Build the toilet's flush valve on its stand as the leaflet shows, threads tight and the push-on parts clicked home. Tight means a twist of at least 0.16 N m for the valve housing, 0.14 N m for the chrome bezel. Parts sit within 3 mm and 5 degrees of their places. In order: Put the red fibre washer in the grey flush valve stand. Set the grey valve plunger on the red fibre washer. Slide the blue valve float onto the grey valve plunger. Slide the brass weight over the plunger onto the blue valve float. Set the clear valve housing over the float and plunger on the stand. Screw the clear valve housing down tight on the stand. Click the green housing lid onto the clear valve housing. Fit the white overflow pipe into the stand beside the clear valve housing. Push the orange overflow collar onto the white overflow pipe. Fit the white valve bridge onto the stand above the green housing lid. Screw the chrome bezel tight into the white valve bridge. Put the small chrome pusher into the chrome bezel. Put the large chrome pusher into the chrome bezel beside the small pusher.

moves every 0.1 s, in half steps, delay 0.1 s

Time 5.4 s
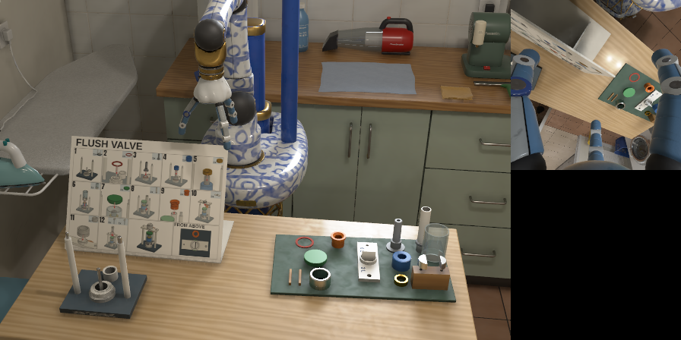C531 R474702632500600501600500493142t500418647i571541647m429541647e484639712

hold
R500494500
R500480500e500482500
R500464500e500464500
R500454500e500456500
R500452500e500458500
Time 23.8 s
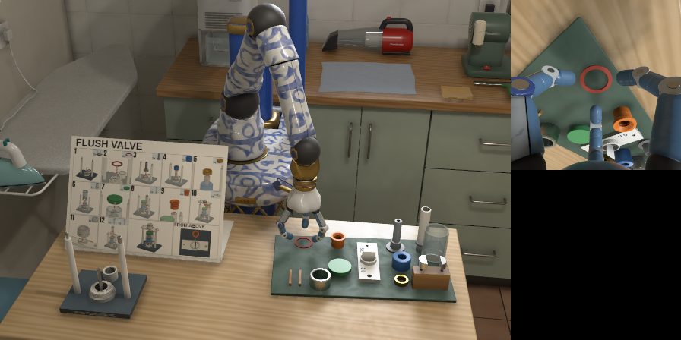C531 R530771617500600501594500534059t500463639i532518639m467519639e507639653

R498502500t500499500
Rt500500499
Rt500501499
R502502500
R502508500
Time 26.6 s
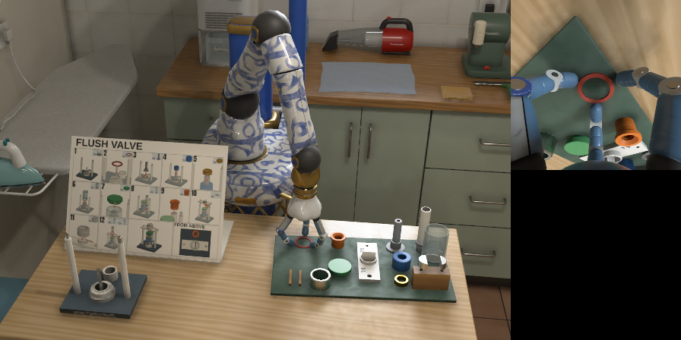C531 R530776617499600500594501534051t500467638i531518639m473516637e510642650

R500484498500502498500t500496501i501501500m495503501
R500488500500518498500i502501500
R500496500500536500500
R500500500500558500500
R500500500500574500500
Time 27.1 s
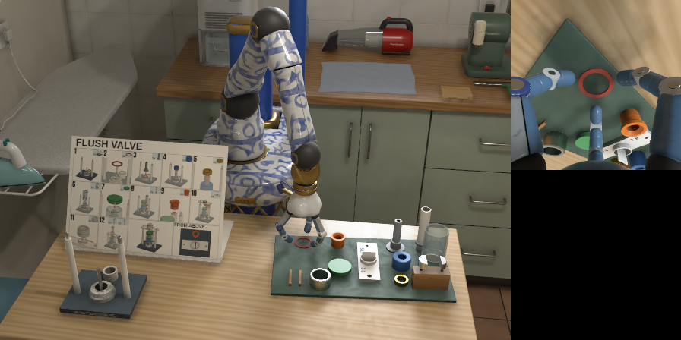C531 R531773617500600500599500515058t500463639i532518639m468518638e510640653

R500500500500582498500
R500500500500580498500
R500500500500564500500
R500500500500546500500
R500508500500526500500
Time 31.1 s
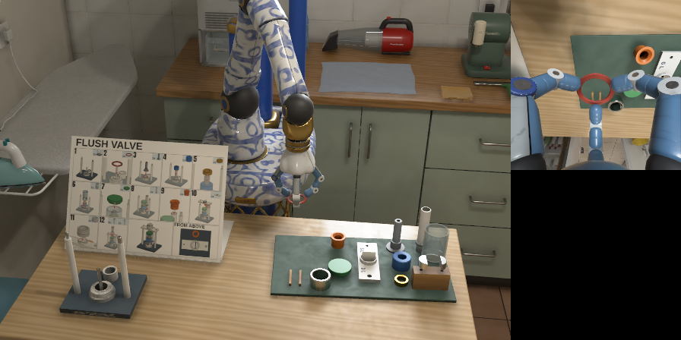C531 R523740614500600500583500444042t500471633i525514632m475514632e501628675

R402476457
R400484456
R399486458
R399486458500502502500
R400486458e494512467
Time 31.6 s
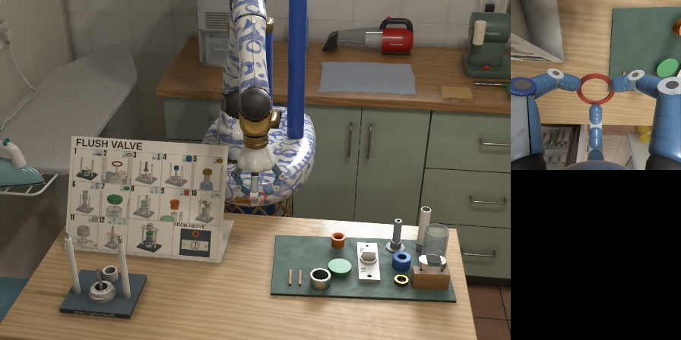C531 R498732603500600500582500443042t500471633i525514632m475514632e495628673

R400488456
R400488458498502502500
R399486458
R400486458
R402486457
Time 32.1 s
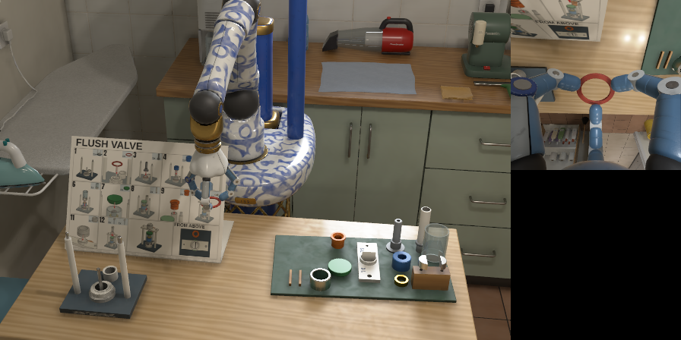C531 R471729591500600500581500441042t500471633i525514632m475514632e491632662

R400486458
R400486458498502502500
R400488458
R402488457t500503498i496498499m505499499
R402488457500502500500
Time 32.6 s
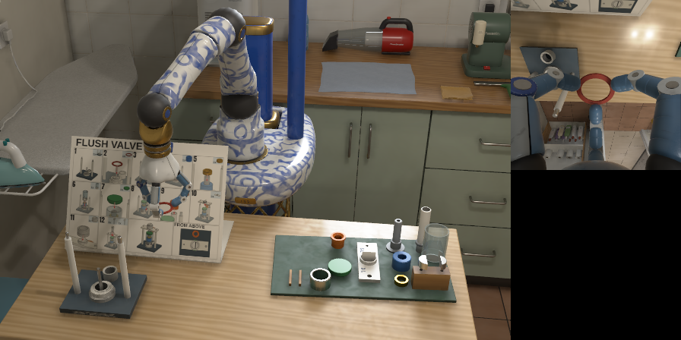C531 R444725579500600500581500441042t500471633i525514632m475514632e482641648

R402486457
R404488457m504498498
R407488460
R416492463498502502500m504497498
R442506474
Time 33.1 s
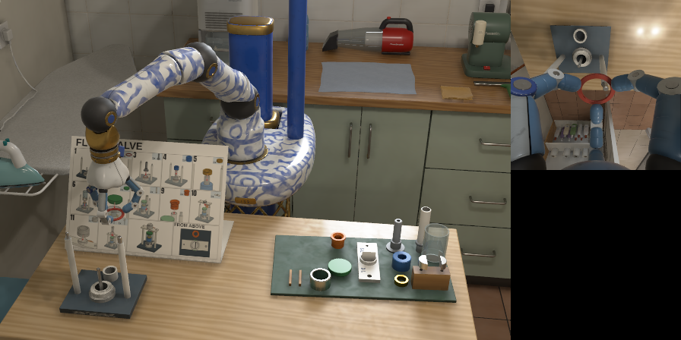C531 R417721568501600501580500440042t500471632i525515633m476515633e464659634

R469518485
R489512494
hold
hold
hold
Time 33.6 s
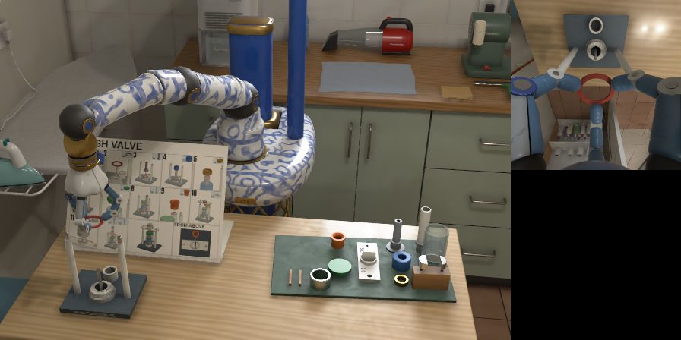C531 R408723564500600501579500439042t500471632i525515633m475515633e455669630

hold
R500518498
R497538496
R495556497
R498570498e513506492
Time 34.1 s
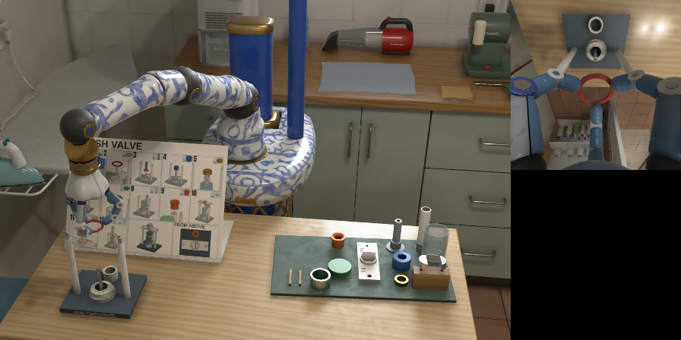C531 R408727564500600500579500439042t500471632i525515633m475515633e456670630

R500576500e514508489
R500576500
R498576500
R498576500
R500576498
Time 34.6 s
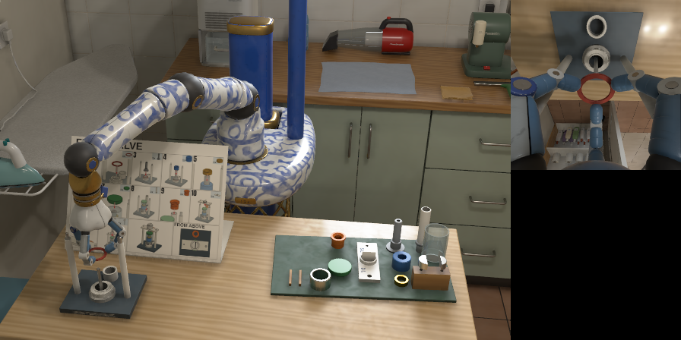C531 R408748564500600501579500439042t500471632i525515633m475515633e457673627

R500572500
R500560500
R500544500
R500522500
R500506500
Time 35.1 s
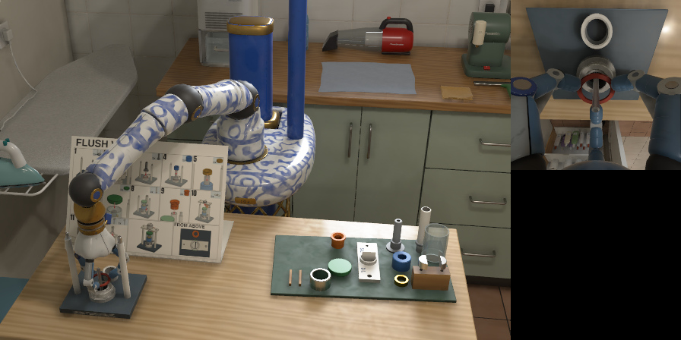C531 R408764564500600501579500439042t500471632i525515633m475515633e456679625

hold
hold
R500508502t500502499i495498497m505498497
R500518502
R500520502
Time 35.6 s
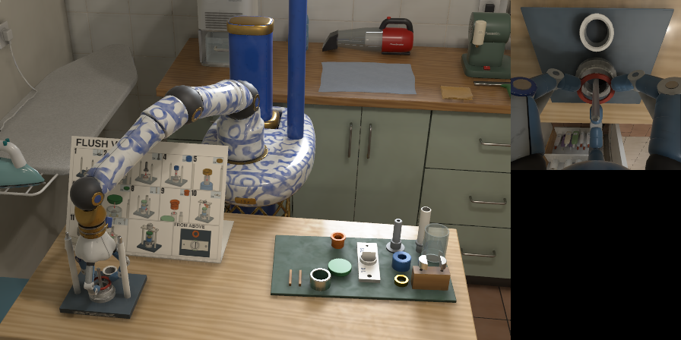C531 R408767564500600500579500439042t500471632i525515633m475515633e456679624

R498514500
R500506500
R500502500
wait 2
Rt500501500i498499499m502499499
R500502500t500499500i499500500m501500500
Ri501500500m499500500
Rt500498500i502501500m498501500
Rt500497500i503502501m497502501
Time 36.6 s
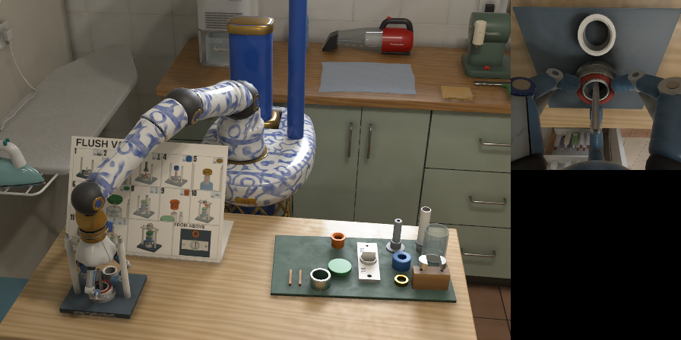C531 R408770564500600500579500439043t500470632i525515632m475515632e456681624

R500498500t500497501i503502503m497502502
R500482500t500497503i503502504m497502504
R500462500m497501503
R500436500
R500418500i501500500
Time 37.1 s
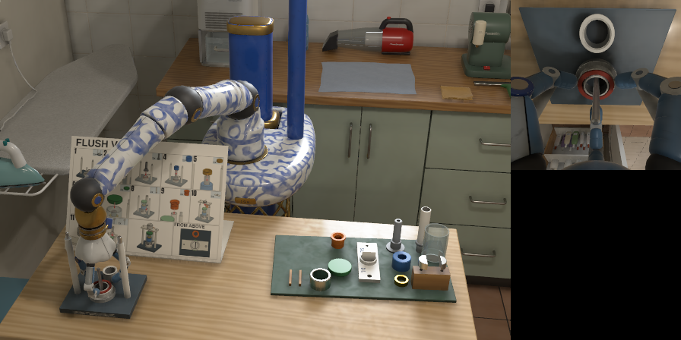C531 R408766564500600500579500439052t500466635i529517636m471517636e456679625

R500408502i501500500
R500404502
R500404502t500499501
R502404500
R502406500
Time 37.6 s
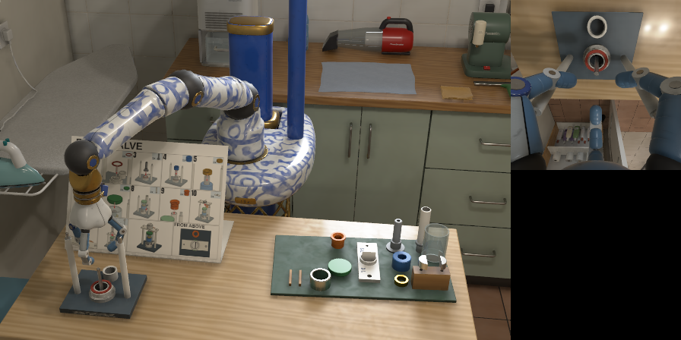C531 R408742564499600500579500439053t500466636i530517636m470517636e457670629

R502414502
R500434502
R500456500
R500480500
hold
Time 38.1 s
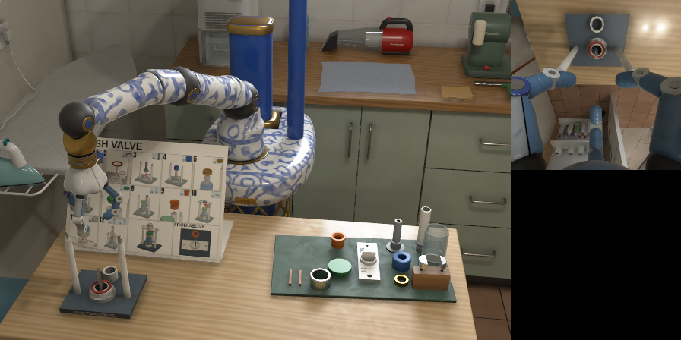C531 R408722564499600500579500439054t500465636i530517636m470517636e454670630

hold
hold
Rt500494505i505503505m494503505
Rt500479510i518510511m482511511
Rt500468510i530517511m469518511
Rt500463505i529517506m471517506
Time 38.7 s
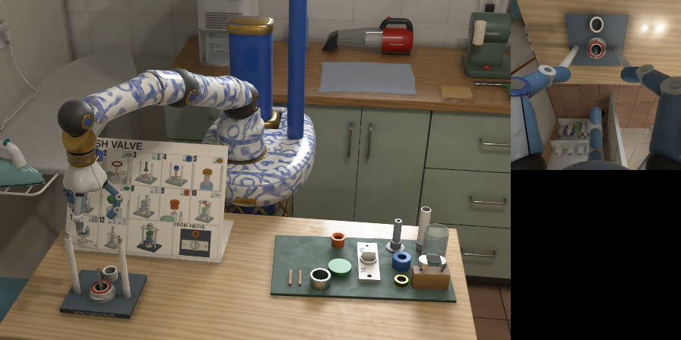C531 R408721564500600500579500439082t500451645i542524644m458524645e454671630

Rt500476501i523514500m477513500
Rt500486498m488507498
hold
hold
hold
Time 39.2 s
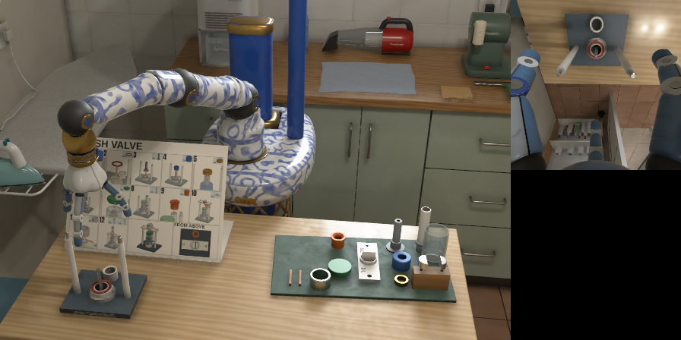C531 R408721564500600500579500439142t500418646i571541647m430541647e454671630

R504500501t500501500i499499500m501500500
R517502503
R534502508t500504500i498498500m502499500e546454508
R560504515t500503501i498498501m502498501
R583508521t500506502i494496502m506496502
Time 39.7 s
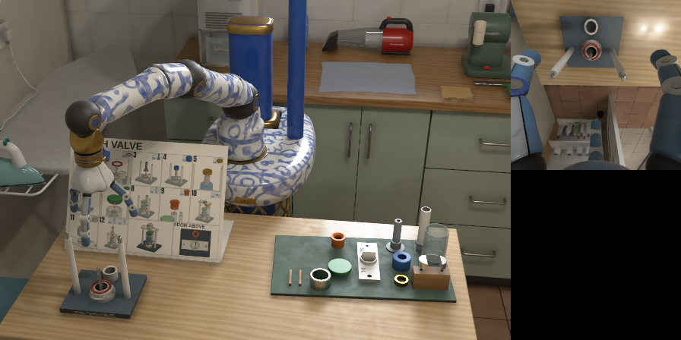C531 R413722565500600500579500439142t500421646i569540647m431540647e459665631

R597512527500500500500t500504500i497498500m503498500
R601512528i498499499m502499499
R601512528t500502499i499500499m501500499
R603514528t500504500i496498499m504498499
R603514528t500503500m503498500
